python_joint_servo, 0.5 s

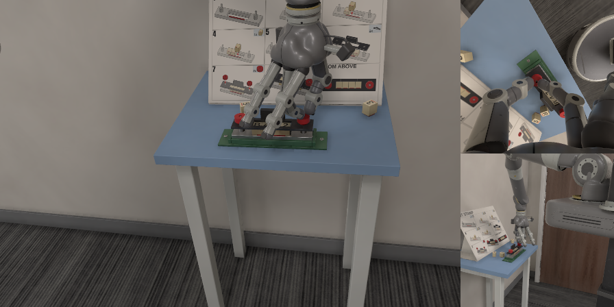R joints 2 71 -40 89 47 52 124, 568 -291 80, 0 0 -100, -90 44 0, 6, tips 0 -19 176, 30 126 155, 0 11 175, -30 126 155. Torso joints 922. Base. Camera -114 -489 477, 72 40 -57, 42 -90 -11
arm.servo_j([0.027, 1.242, -0.699, 1.549, 0.819, 0.900, 2.166])
arm.gripper.move(0.006)
arm.move_thumb(0.000, -0.019, 0.176)
arm.move_index(0.030, 0.126, 0.155)
arm.move_middle(0.000, 0.011, 0.175)
arm.move_ring(-0.030, 0.126, 0.155)
torso.move(0.922)
base.move(0.000, 0.000, 0.000)

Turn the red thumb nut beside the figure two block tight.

arm.servo_j([0.003, 1.273, -0.738, 1.539, 0.860, 0.935, 2.345])
arm.gripper.move(0.007)
arm.move_thumb(0.000, -0.019, 0.175)
arm.move_middle(0.000, 0.012, 0.177)
arm.move_ring(-0.030, 0.125, 0.156)
